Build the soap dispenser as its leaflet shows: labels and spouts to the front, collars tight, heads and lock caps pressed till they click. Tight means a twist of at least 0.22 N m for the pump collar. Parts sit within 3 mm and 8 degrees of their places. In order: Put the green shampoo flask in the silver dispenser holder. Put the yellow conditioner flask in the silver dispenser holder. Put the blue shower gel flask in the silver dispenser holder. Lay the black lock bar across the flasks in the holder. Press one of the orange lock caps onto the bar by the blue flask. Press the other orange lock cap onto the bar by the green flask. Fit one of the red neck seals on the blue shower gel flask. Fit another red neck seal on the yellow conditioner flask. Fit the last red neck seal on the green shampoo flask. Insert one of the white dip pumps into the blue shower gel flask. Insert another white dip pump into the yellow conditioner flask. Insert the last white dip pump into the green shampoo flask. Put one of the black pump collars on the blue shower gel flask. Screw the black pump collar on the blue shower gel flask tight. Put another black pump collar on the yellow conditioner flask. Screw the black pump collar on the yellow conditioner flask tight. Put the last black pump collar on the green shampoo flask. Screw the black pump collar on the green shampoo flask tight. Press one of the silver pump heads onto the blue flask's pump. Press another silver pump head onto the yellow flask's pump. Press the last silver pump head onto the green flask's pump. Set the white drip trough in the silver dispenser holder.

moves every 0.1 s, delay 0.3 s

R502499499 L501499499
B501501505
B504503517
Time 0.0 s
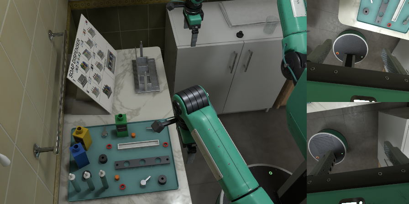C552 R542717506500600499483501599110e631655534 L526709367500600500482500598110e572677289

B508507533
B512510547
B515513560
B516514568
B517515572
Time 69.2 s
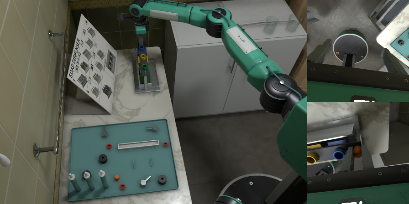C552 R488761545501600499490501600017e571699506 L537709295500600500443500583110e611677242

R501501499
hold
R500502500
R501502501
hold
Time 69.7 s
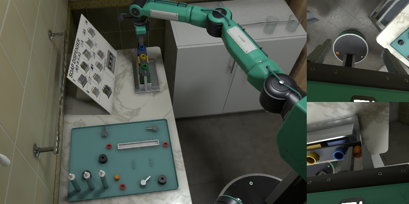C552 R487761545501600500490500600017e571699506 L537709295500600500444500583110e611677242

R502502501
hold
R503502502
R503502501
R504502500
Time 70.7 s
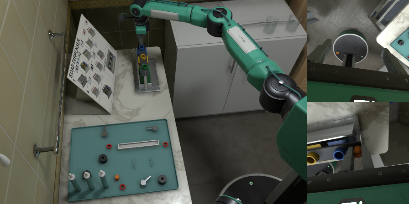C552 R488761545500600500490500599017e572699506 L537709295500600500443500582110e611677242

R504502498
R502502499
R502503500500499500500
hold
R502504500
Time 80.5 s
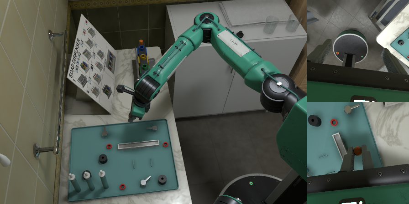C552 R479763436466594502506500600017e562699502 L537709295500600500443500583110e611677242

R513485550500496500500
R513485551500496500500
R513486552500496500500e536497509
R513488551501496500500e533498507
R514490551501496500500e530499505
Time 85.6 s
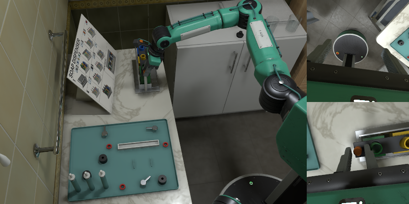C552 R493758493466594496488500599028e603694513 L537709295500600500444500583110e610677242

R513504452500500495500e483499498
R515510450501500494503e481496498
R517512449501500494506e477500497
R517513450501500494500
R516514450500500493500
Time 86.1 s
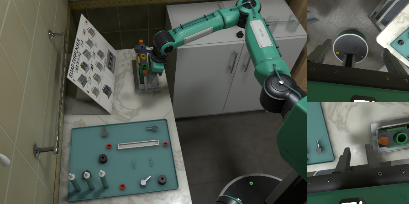C552 R498756473473596497489500599036e598692512 L537709295500600500443500582110e611677242

R515515451500499493500
R515516451500499493500
R516517452500500493500
R516518452501500493504
R515519453501500493500
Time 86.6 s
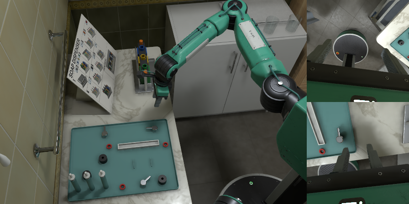C552 R506764447485599499488500599039e582693509 L537709295500600500444500583110e611677242

R515521453500500494500
R514522457500500495500
R513522462500500496504
R509520473500500497504
R506516484500500498497
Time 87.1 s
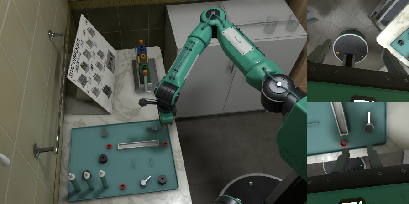C552 R513775423496600500488499599039e561699501 L537709295500600500444500583110e611677242

R503509493
hold
R502499500
hold
R501500500
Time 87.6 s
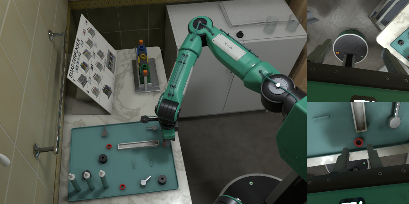C552 R515783415500600500488499599040e553702496 L537709295500600500444500583110e611677242

R500506501
R500514502499500499500
R501519502
R501520501
R501516500
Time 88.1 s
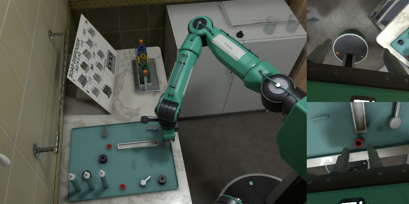C552 R515786415500600500488500599040e553703496 L537709295500600500443500582110e611677242

R501511499
R501505500
hold
hold
R501498500500500500472
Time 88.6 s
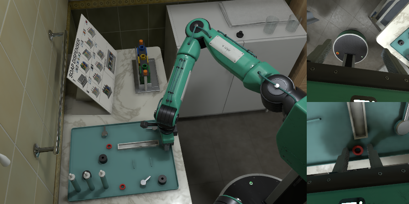C552 R515793415501600500488500599040e551704494 L537709295500600500444500583110e611677242

hold
hold
hold
hold
hold
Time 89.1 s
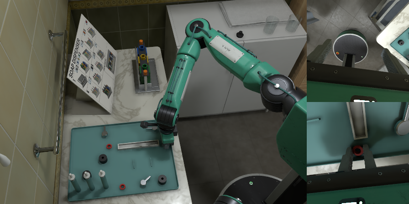C552 R515793415501600500488501599023e551704494 L537709295500600500443500583110e611677242

R502488501
R502476506
R503467520
R505466533e534486522
R504468544
R503472549
R501476552501500500500
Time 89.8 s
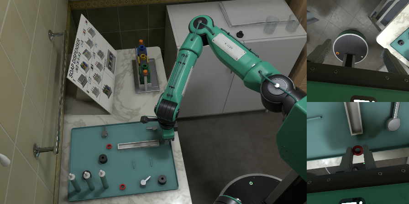C552 R515784421501600499488501599023e560699500 L537709295500600500444500583110e611677242

R499478552
R497480553e539491512
R496481553e533494508
R494482553e528496506
R493483554
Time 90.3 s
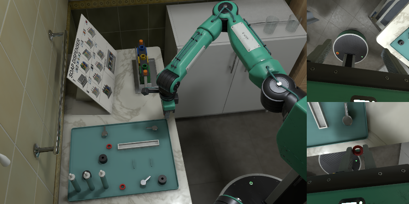C552 R516770447500600499488501599023e584692510 L537709295500600500443500582110e611677242

R491484554501501500500
R490485554
R488486553e508499501
R487486553501500501500e504504501
R485487553
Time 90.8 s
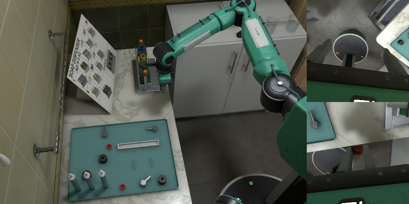C552 R512762475501600499489501599023e596689512 L537709295500600500443500583110e611677242

R484488554
R481489552502500500500
R480489551
R478491551
R477493550e473508495
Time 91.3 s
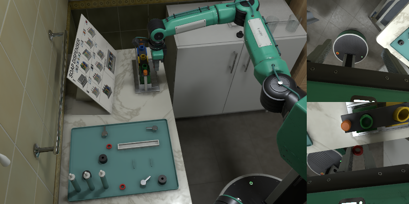C552 R504755503500600499489501599023e595689512 L537709295500600500444500583110e611677242

R476497548e468510493
R478501541e466509492
R484505528e473508493
R491508514
R497506505
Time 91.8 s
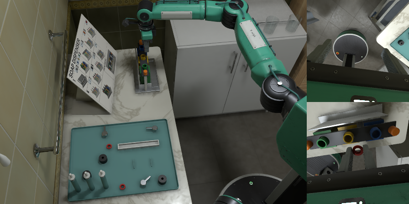C552 R492753529500600499489501599023e582693509 L537709295500600500444500583110e611677242

hold
hold
hold
hold
hold
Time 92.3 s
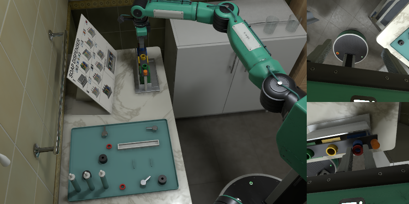C552 R488755535500600500489500599023e578694508 L537709295500600500443500583110e611677242

R502499499
R503500500500501500500
R503501500
R502502500
R502503499
R502503500
R502503500
R501503500
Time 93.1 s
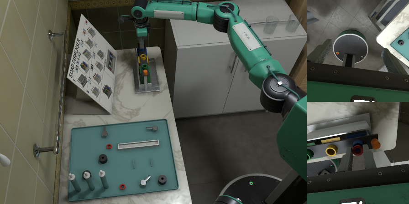C552 R489757535500600500490500599023e578694508 L537709295500600500443500583110e611677242

R501503499
R501505499
hold
R501498500
hold
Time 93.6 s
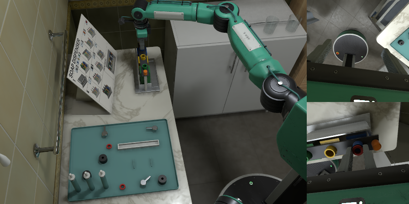C552 R489758535500600500490500599023e578694508 L538709295500600500444500583110e611677242

hold
hold
hold
R502499500
R502499500500500500515
